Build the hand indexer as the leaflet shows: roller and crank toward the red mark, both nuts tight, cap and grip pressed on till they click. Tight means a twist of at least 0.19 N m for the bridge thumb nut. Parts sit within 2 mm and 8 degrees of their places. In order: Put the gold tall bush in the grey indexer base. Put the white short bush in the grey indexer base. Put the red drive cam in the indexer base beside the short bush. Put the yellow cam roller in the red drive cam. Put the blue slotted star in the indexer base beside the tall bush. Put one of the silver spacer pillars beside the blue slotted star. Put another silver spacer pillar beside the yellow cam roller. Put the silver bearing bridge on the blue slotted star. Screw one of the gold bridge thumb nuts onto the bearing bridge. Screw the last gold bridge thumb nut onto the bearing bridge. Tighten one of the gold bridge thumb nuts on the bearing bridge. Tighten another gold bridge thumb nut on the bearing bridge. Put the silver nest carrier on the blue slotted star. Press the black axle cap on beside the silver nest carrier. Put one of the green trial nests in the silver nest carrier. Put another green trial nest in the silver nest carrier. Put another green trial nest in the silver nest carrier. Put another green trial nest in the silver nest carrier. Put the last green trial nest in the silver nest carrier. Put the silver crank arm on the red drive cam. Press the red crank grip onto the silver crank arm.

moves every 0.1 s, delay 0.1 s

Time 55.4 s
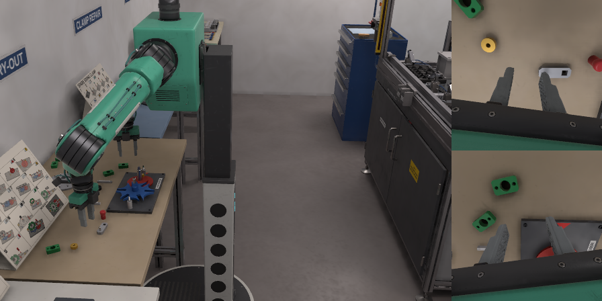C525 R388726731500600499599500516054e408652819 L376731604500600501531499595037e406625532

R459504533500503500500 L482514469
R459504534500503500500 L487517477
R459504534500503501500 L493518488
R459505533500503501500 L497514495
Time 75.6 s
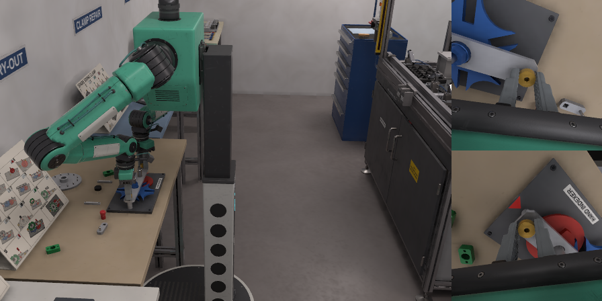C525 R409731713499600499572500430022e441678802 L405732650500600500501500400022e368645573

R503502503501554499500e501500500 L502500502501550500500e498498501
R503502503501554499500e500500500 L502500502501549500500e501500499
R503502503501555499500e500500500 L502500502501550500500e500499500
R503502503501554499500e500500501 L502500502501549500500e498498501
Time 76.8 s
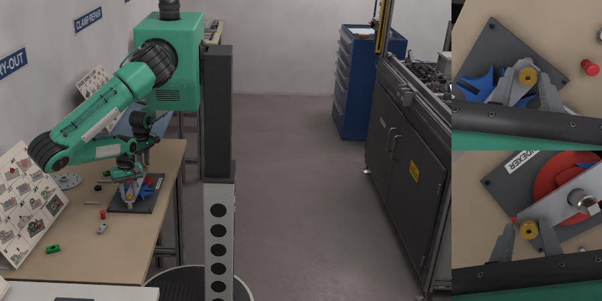C525 R409732714500600499463499407035e440678802 L405732651501600501414501449035e370646571

R501499500499447500500 L501500499499445500500
R501499500499447500500e463486508 L501500499500445501500
R501500500500448500500 L501500499500445501500
R500500500500448500500 L501500499500445500500
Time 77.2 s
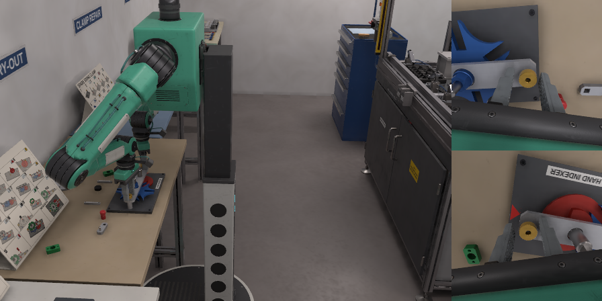C525 R409732714499600499541499409035e425672806 L405732651501600500481501402035e384655563

R500499499500447499500 L500500500500445500500
R500499499500448499500 L501500500499446500500
R501499500499448500500 L501500499499446501500
R501499500499448500500e466482498 L501499500500445501500
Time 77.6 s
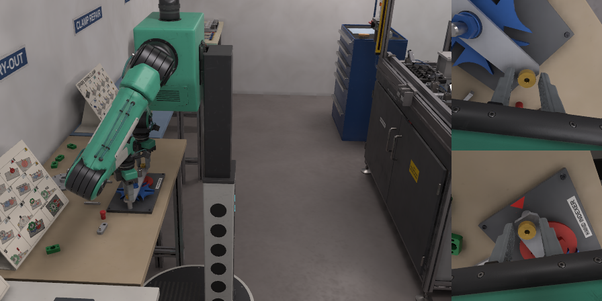C525 R409732714499600499597500476035e408665807 L405732651501600500568500426035e401664559

R501499500500448500500 L502499500500445500500
R500500499500447500500 L501500499499445500500
R500500499500447499500 L501500500499445501500
R500499499500447500500 L501500500500445501500
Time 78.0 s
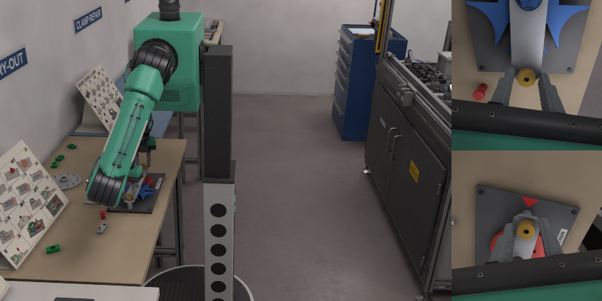C525 R409732714500600499585501553035e393657804 L405732651501600500600499501035e415670558

R501499500500448500500e465478486 L501500500500446501500
R501499499500448500500 L501500500499446500500
R500499499500448500500 L501499500500445500500
R501499500500447500500 L501499499500444501500e534511509
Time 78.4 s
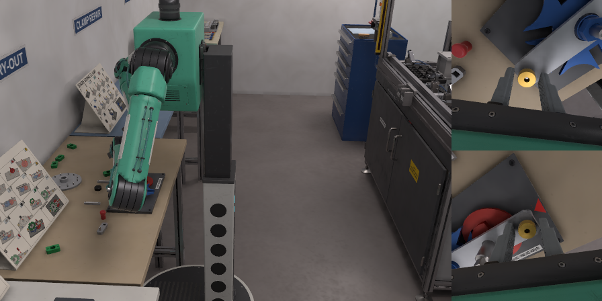C525 R409732714499600499531502595035e382650799 L405732651501600500574499567035e426674560

R501499500501447500500e472480481 L502500500500445501500
R501499500501447500500e486490489 L501500500499445501500
R501500500500449500500e499499499 L501499500499446500500
R501500500500448500500e502501502 L502499501500446501500
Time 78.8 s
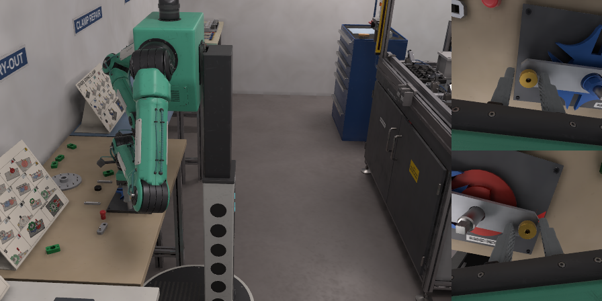C525 R409732714500600499453501588035e372643792 L405732651501600500499500600035e442678565

R501499501500448500500e501500500 L502500501499446501500
R501499500500448500500e499499499 L501500500499445501500
R501500500500451500500e490492490 L501500500499449501500
R501500500500469500500 L501499500500469501500
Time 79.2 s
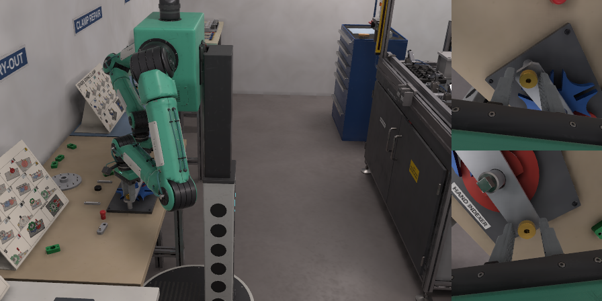C525 R409732714500600499404501529035e372643792 L405732651501600500426500567035e461683576

L501500500500490500500
hold
R501499500500500501500
R501499500 L501499500500500501500
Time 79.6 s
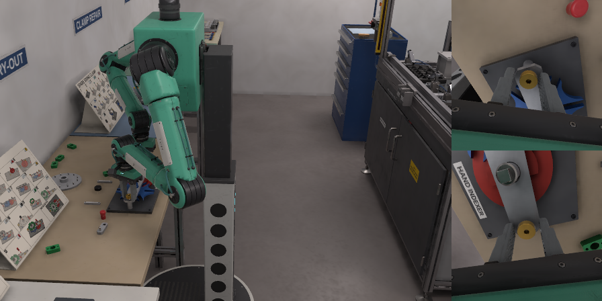C525 R409732714500600499401500511035e369641790 L405732651501600500415501552035e467683581

hold
L501499500
L500499501
R501500500500500500465 L499499502500500500465
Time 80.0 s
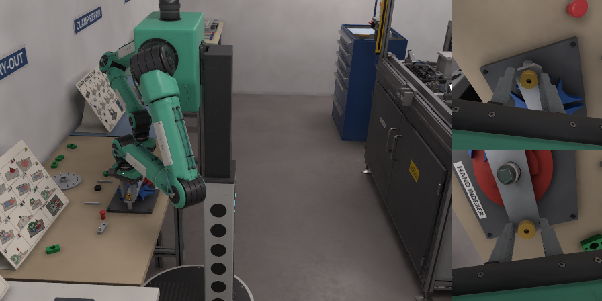C525 R409732714500600499401500511035e369641790 L405732651500600500415500552035e468683581

L500499502
hold
hold
R501499500500504500500 L501499501500504500500
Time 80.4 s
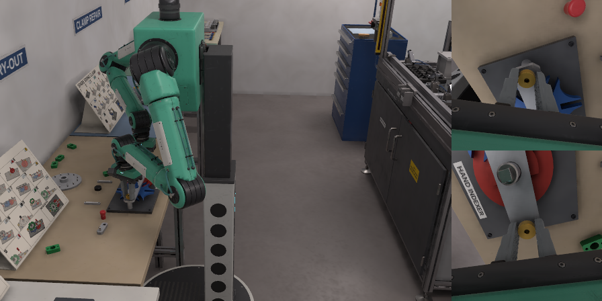C525 R409732714500600499401500511024e369641790 L405732651500600500415500552023e467684582

R501499501500523500500 L501499501500524500500
R501499501500543500500 L501499501501544500500
R501499501500552499500 L501499501501553499500
R502499501500554499500 L500499501500555499500
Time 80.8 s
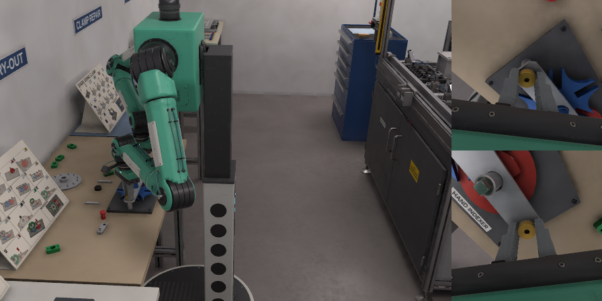C525 R409732714499600499415500552024e375645795 L405732651500600501446499584022e460683575

R502500501500554499500 L500499501500555500500e453490476
R502500502500554499500 L500499501500555500500
R502500502500554500500e537521514 L500499501500555500500
R503500502500554500500 L500498501501555500500
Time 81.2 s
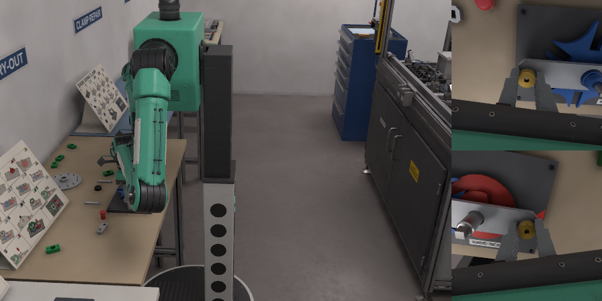C525 R409732714499600499490501599024e394657804 L405732651501600500535500594022e436677563

R503500502500555500500 L500498501501555500500
R503500502500555499500 L500498501500555500500
R503500502500554499500 L500498501500555500500
R503500502500554500500 L500498502501555500500
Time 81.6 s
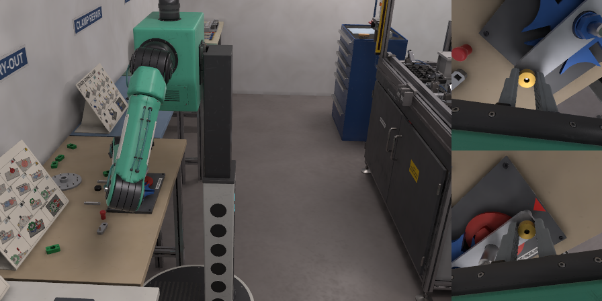C525 R409732714500600499558501581024e405663806 L405732651501600500589499546022e425673560

R503500502500554500500 L500498502501556500500
R503500502500553500500 L500498502500555500500e464486499
R503500502501554500500 L500498502500555500500
R503500502501554499500 L500498502501555500500
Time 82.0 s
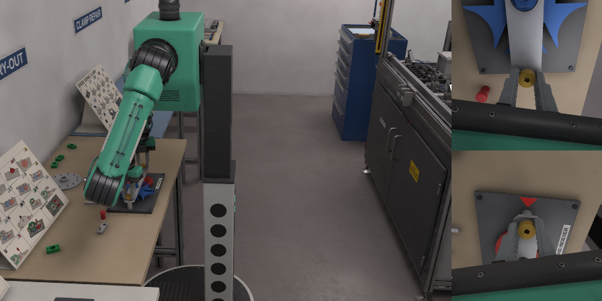C525 R409732714499600499599501513024e419670807 L405732651501600500593500464022e410668559

R503500502500554500500 L500498502501555500500
R503500502500554500500 L500498503500555500500
R503500502500554499500 L500498503501555500500
R503500502501554499500 L500498503501555500500
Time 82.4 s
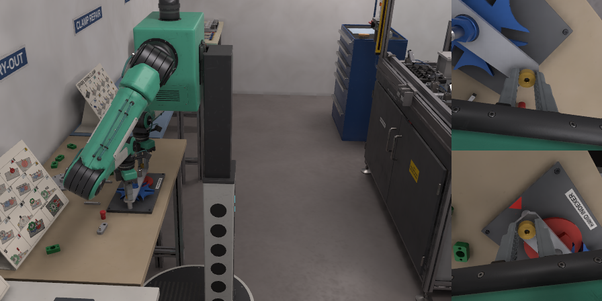C525 R409732713500600498570499429024e438676804 L405732651501600500527500404022e393660560

R503500502501554499500e518507493 L500498503501555501500
R502500502501550500512e503501499 L500498503501551501513
R501500502501531500500 L500498503501531500500
R501500501500511500500e499500500 L500498503501511500500
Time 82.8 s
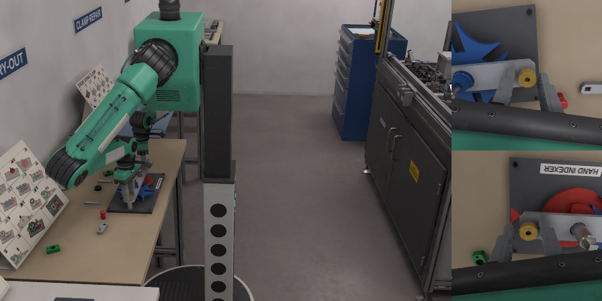C525 R409732714500600499513499401035e443678802 L405732651500600500462500408035e384655564

hold
R501499499500496500500 L501499499500496500500
R501499499500477500500 L501499499500477500500
R500499500500456500500 L501500500500457500500
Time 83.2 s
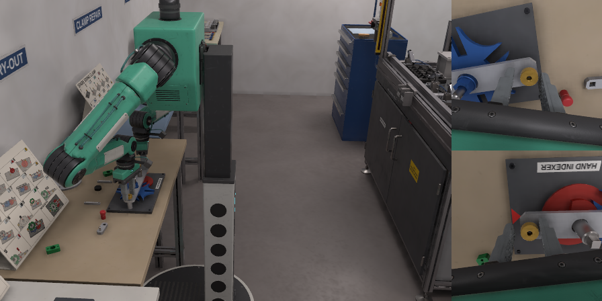C525 R410732714500600499523499403035e440677803 L405732651501600501472501404035e384655563

R499499500499447500500 L501500500499447500500
R500499499499446500500 L500500499499446500500e527515493
R501499500500446500500 L501500499500446501500
R501499500500445500500 L501499500500446501500
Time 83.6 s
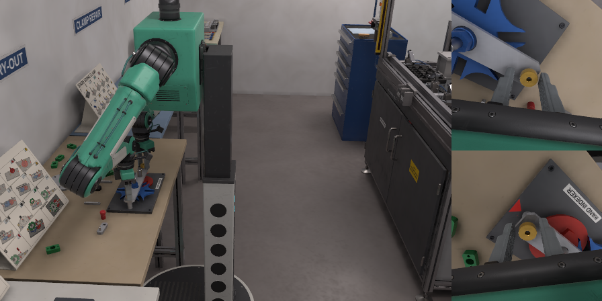C525 R409732714500600499587500450035e425672806 L405732651501600501550500413035e397662559

R501499500499446500500 L501499500500446500500
R501499499499445499500 L501500500499445500500
R500499499500445499500 L501500500499446500500
R500500500500446500500 L501500500500447501500
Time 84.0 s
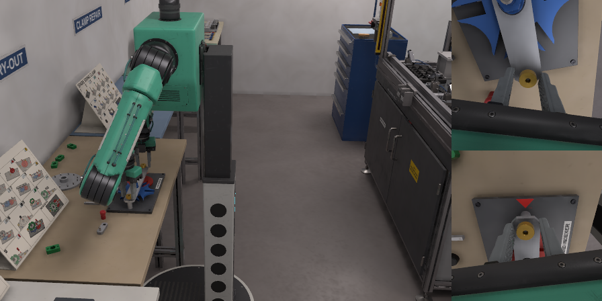C525 R409732714500600499595501531035e410666807 L405732652501600500597499478035e410668559

R501500500500446500500e465482496 L501499499500446501500
R501499499500446500500 L501499500500446500500
R500499499500446500500 L501500500499446500500e530512506
R501499499500446499500 L501500500499446501500
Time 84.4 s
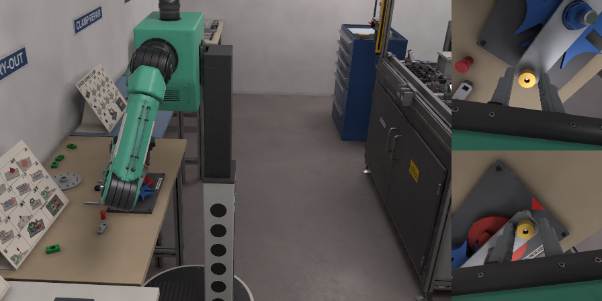C525 R409732714499600499551501586035e399660805 L405732651501600501588499548035e421672559

R500499500500446499500 L501499500499446501500
R501499499500445500500 L502499500500446501500
R501499499500445500500 L502500499500446501500
R501499499500446500500 L501500500500446501500e536510516
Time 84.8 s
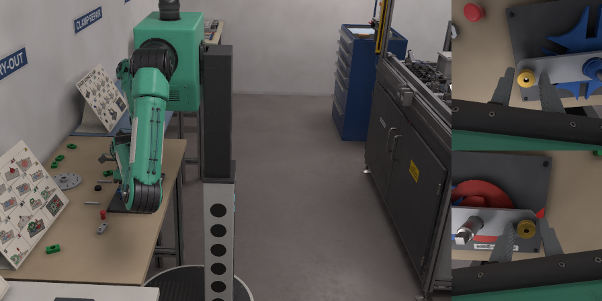C525 R409732714499600499471501596035e384652800 L405732651500600500525499597035e437677564

R500499500500446500500e471479481 L501500500499447500500
R500499500500446500500e483487488 L501499500499447500500
R501499500500446500500e486489488 L501499500499447501500
R502499500500449500500 L502499500499449501500
